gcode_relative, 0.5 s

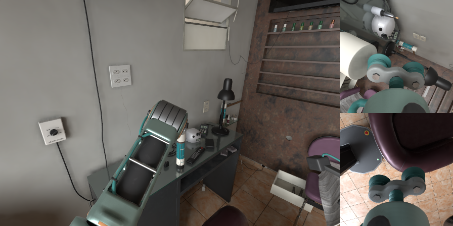R 454 10 385, 3 9 -100, 100 -7 2, 40. L 721 680 288, 73 49 -47, 39 26 88, 40. Camera 111 71 710, 60 71 -37, 76 -65 0

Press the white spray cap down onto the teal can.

T2 G91 G1 X0.1 Y0.5 Z-18.5
